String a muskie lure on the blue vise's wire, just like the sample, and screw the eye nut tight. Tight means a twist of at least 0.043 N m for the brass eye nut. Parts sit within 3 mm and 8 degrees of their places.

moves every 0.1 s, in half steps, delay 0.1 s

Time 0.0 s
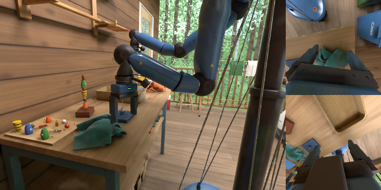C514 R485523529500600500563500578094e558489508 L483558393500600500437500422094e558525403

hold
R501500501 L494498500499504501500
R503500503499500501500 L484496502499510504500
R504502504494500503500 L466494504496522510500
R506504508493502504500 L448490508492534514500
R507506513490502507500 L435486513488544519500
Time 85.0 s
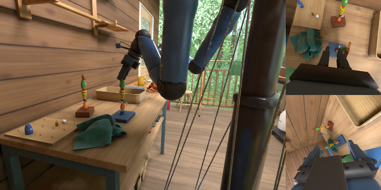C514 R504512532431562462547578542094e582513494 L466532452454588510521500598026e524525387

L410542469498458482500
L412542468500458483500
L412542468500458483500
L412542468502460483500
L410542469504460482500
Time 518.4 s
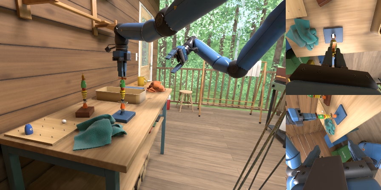C514 R539513484435562456543578546094e621513453 L472527466500600499554501584013e522469404

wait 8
L500500500500502500500
hold
hold
hold
hold
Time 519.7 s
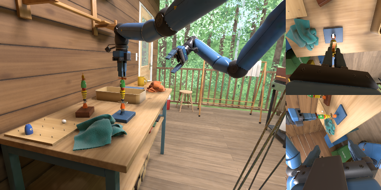C514 R539513484435562456543578546094e621513453 L472527466500600499554500584013e522469404

hold
hold
hold
hold
L501500501500498500500
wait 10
L500500500500502500500
hold
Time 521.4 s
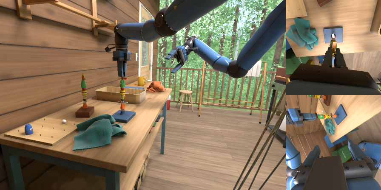C514 R539513484435562456543578546094e621513453 L472527466500600499554500584013e522469404

hold
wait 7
L501500501500498500500
hold
hold
hold
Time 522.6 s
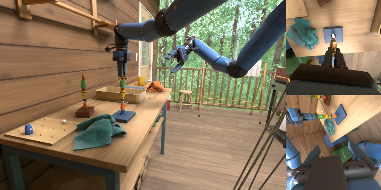C514 R539513484435562456543578546094e621513453 L472527466500600499554500584013e522469404

hold
hold
hold
hold
hold
L500500500500502500500
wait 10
L501500501500498500500
hold
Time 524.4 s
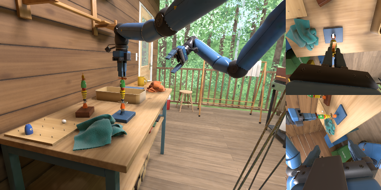C514 R539513484435562456543578546094e621513453 L472527466500600499554500584013e522469404

hold
hold
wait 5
L500500500500502500500
hold
hold
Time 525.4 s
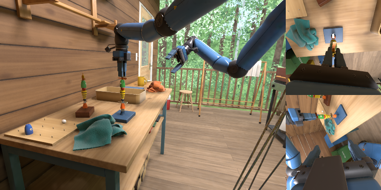C514 R539513484435562456543578546094e621513453 L472527466500600499554500584013e522469404

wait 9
L501500501500498500500
hold
hold
hold
hold
hold
hold
L500500500500502500500
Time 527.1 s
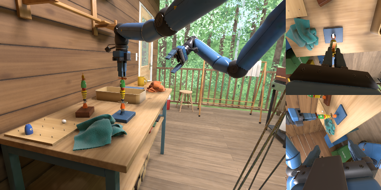C514 R539513484435562456543578546094e621513453 L472527466500600499554500584013e522469404

hold
hold
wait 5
L501500501500498500500
hold
hold
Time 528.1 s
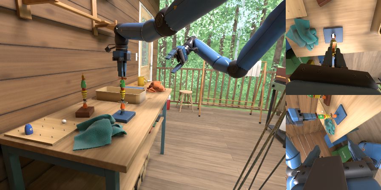C514 R539513484435562456543578546094e621513453 L472527466500600499554500584013e522469404

hold
hold
hold
hold
hold
hold
hold
hold
L500500500500502500500
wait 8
L501500501500498500500
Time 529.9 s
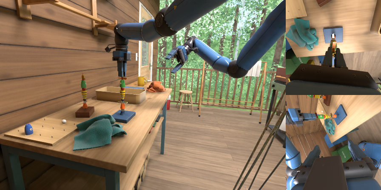C514 R539513484435562456543578546094e621513453 L472527466500600499554500584013e522469404

hold
hold
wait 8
L500500500500502500500
hold
hold
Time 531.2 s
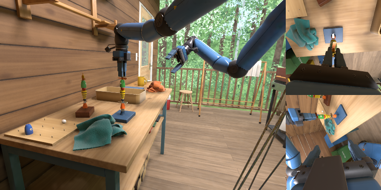C514 R539513484435562456543578546094e621513453 L472527466500600499554500584013e522469404

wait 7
L501500501500498500500
hold
hold
hold
hold
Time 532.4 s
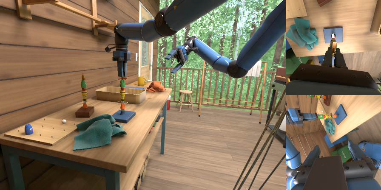C514 R539513484435562456543578546094e621513453 L472527466500600499554500584013e522469404

hold
hold
hold
hold
L500500500500502500500
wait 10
L500500500500498500500
hold
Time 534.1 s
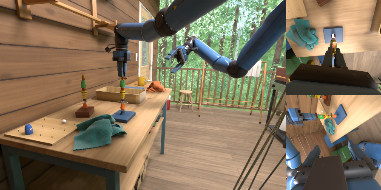C514 R539513484435562456543578546094e621513453 L472527466500600499554500584013e522469404

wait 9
L500500500500502500500
hold
hold
hold
hold
hold
L500500500500498500500
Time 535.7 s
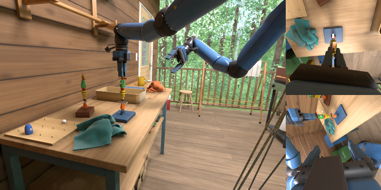C514 R539513484435562456543578546094e621513453 L472527466500600499554500584013e522469404

hold
hold
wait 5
L500500500500502500500
hold
hold
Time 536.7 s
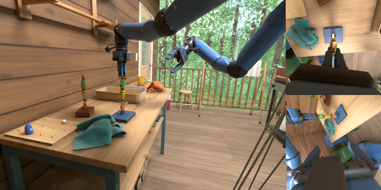C514 R539513484435562456543578546094e621513453 L472527466500600499554500584013e522469404

hold
hold
hold
hold
hold
hold
hold
hold
L500500500500498500500
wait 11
L500500500500502500500
hold
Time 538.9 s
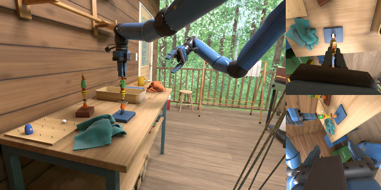C514 R539513484435562456543578546094e621513453 L472527466500600500554500584013e522469404

hold
hold
hold
L500500500500498500500
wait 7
L500500500500502500500
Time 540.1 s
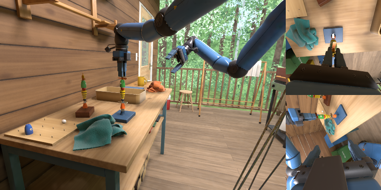C514 R539513484435562456543578546094e621513453 L472527466500600500554500584013e522469404

hold
hold
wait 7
L500500500500498500500
hold
hold
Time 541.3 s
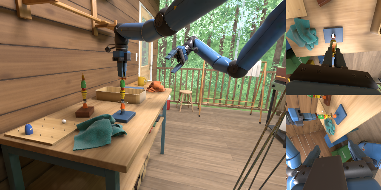C514 R539513484435562456543578546094e621513453 L472527466500600500554500584013e522469404

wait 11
L500500500500502500500
hold
hold
hold
hold
L500500500500498500500
hold
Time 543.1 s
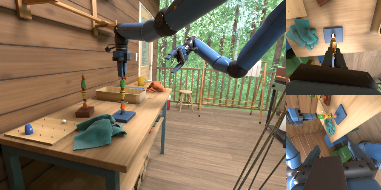C514 R539513484435562456543578546094e621513453 L472527466500600500554500584013e522469404

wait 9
L500500500500502500500
hold
hold
hold
hold
L500500500500498500500
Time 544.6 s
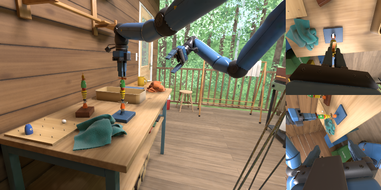C514 R539513484435562456543578546094e621513453 L472527466500600500554500584013e522469404

hold
hold
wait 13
L500500500500502500500
hold
hold
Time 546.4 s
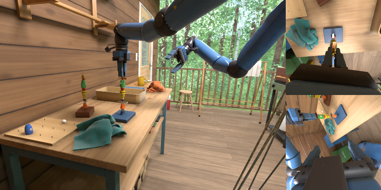C514 R539513484435562456543578546094e621513453 L472527466500600500554500584013e522469404

hold
hold
L500500500500498500500
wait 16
L500500500500502500500
hold
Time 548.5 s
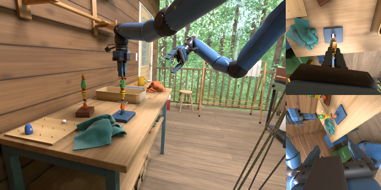C514 R539513484435562456543578546094e621513453 L472527466500600500554500584013e522469404

hold
hold
L500500500500498500500
hold
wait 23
L500500500500502500500
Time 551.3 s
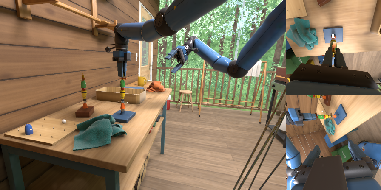C514 R539513484435562456543578546094e621513453 L472527466500600500554500584013e522469404

hold
hold
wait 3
L500500500500498500500
hold
hold
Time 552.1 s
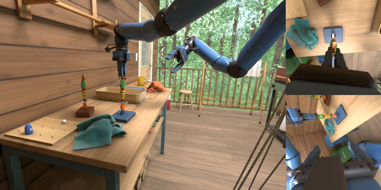C514 R539513484435562456543578546094e621513453 L472527466500600500554500584013e522469404

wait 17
L500500500500502500500
hold
hold
hold
hold
L500500500500498500500
hold
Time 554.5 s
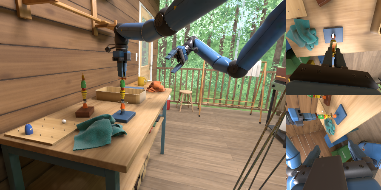C514 R539513484435562456543578546094e621513453 L472527466500600500554500584013e522469404

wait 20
L500500500500502500500
hold
hold
hold
L500500500500498500500
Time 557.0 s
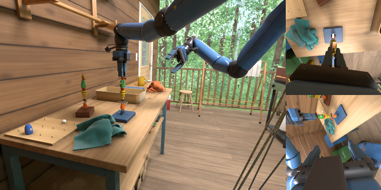C514 R539513484435562456543578546094e621513453 L472527466500600500555500584013e522469404

hold
hold
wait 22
L500500500500502500500
hold
hold
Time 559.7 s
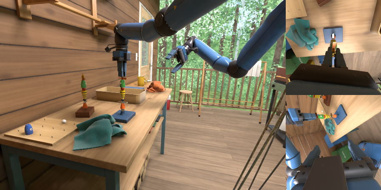C514 R539513484435562456543578546094e621513453 L472527466500600500555500584013e522469404

hold
hold
hold
L500500500500498500500
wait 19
L500500500500502500500
hold
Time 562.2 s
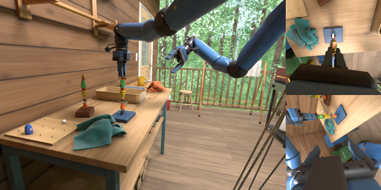C514 R539513484435562456543578546094e621513453 L472527466500600500554500584013e522469404

hold
hold
hold
L500500500500498500500
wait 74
L500500500500498500500
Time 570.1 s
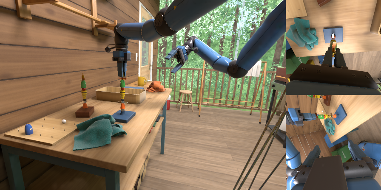C514 R539513484435562456543578546094e621513453 L472527466500600500554500584013e522469404

hold
hold
hold
L500500500501502501500
hold
hold
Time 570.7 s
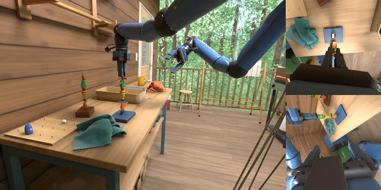C514 R539513484435562456543578546094e621513453 L472527466500600500554500584013e522470403

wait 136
L501500499500498500500
hold
hold
hold
hold
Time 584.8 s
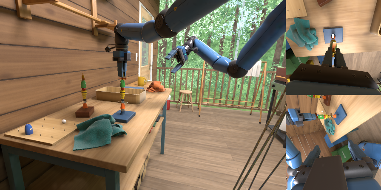C514 R539513484435562456543578546094e621513453 L472527466500600500553500585013e522471403

hold
L500500500500502500500
hold
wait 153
L501500499500498500500
hold
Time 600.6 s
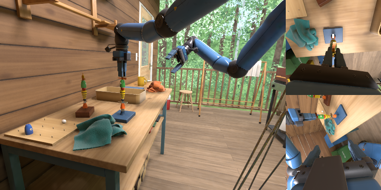C514 R539513484435562456543578546094e621513453 L472527466500600500554500584013e522470403

hold
hold
hold
L500500500499502499500
hold
hold
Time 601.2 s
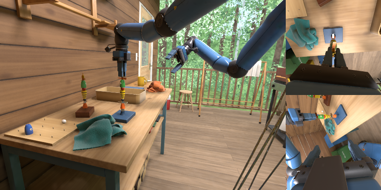C514 R539512484435562456543578546094e621513453 L472527466500600500554500584013e522469404

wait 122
L501500499500498500500
hold
hold
hold
hold
L500500500500502500500
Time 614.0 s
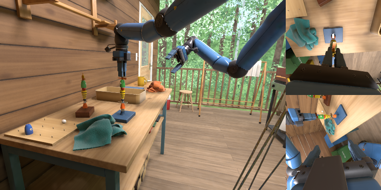C514 R539513484435562456543578546094e621513453 L472527466500600500553500585013e522470403

hold
hold
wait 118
L501500499500498500500
hold
hold
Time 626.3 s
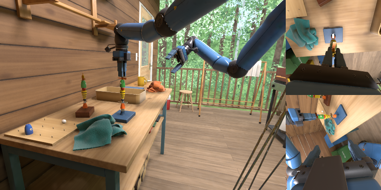C514 R539513484435562456543578546094e621513453 L472527466500600500553500585013e522470403

hold
hold
L500500500500502500500
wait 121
L501500499500498500500
hold
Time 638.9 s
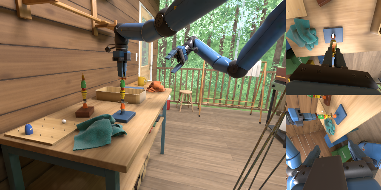C514 R539513484435562456543578546094e621513453 L472527466500600500554500584013e522469403

hold
hold
hold
L500500500500502500500
hold
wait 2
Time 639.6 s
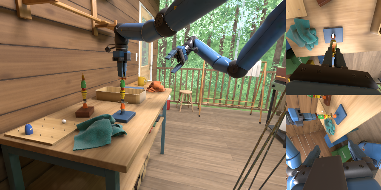C514 R539513484435562456543578546094e621513453 L472527466500600500554500584013e522470403

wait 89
L501500499500498500500
hold
hold
hold
hold
L500500500500502500500
hold
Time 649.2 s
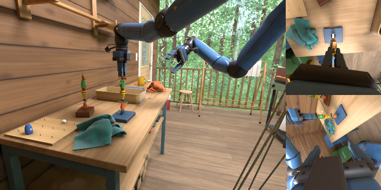C514 R539513484435562456543578546094e621513453 L472527466500600500553500585013e522470403

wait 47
L501500499500498500500
hold
hold
hold
hold
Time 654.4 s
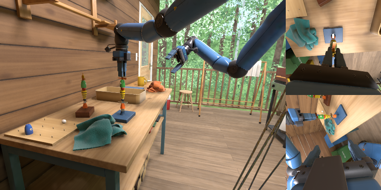C514 R539513484435562456543578546094e621513453 L472527466500600500553500585013e522470403

hold
hold
L500500500500502500500
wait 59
L501500499500498500500
hold
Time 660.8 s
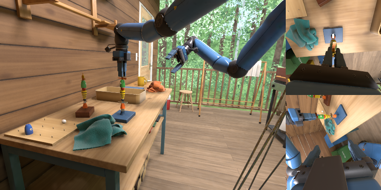C514 R539513484435562456543578546094e621513453 L472527466500600500554500584013e522470403

hold
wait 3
L500500500500502500500
hold
hold
hold
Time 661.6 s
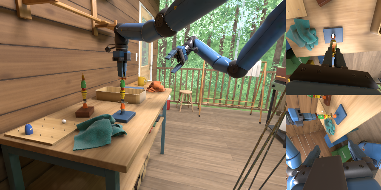C514 R539513484435562456543578546094e621513453 L472527466500600500554500584013e522470403

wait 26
L501500499500498500500
hold
hold
hold
hold
hold
L500500500500502500500
hold
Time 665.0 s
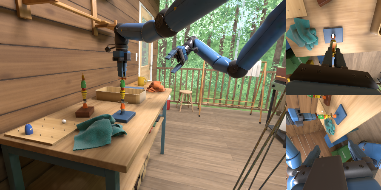C514 R539513484435562456543578546094e621513453 L472527466500600500553500585013e522470403

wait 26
L501500499500498500500
hold
hold
hold
hold
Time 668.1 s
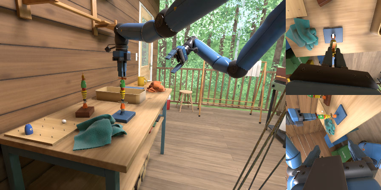C514 R539513484435562456543578546094e621513453 L472527466500600500553500585013e522470403

L500500500500502500500
hold
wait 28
L501500499500498500500
hold
hold
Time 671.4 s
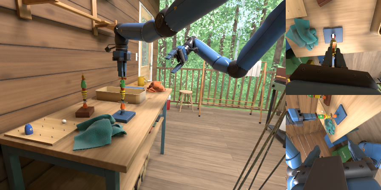C514 R539513484435562456543578546094e621513453 L472527466500600500554500584013e522470403

hold
hold
hold
L500500500500502500500
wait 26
L501500499500498500500
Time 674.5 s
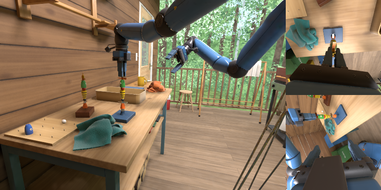C514 R539513484435562456543578546094e621513453 L472527466500600500554500584013e522470403

hold
hold
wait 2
L500500500500502500500
hold
hold
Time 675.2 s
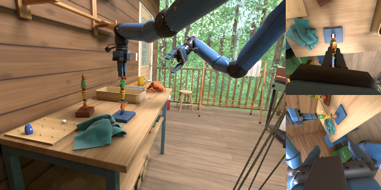C514 R539513484435562456543578546094e621513453 L472527466500600500554500584013e522470403

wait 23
L501500499500498500500
hold
hold
hold
hold
hold
L500500500500502500500
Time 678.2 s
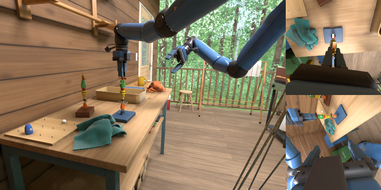C514 R539513484435562456543578546094e621513453 L472527466500600500553500585013e522470403

hold
hold
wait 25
L501500499500498500500
hold
hold
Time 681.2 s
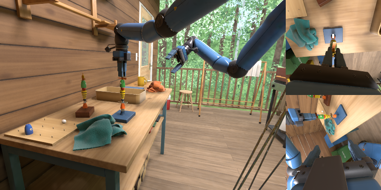C514 R539513484435562456543578546094e621513453 L472527466500600500553500585013e522470403

hold
hold
L500500500500502500500
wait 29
L501500499500498500500
hold
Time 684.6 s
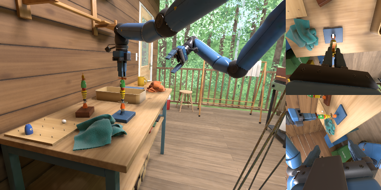C514 R539513484435562456543578546094e621513453 L472527466500600500554500584013e522470403

hold
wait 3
L500500500500502500500
hold
hold
hold
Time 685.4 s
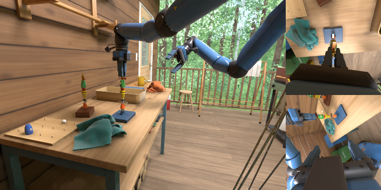C514 R539513484435562456543578546094e621513453 L472527466500600500554500584013e522470403

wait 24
L501500499500498500500
hold
hold
hold
hold
L500500500500502500500
hold
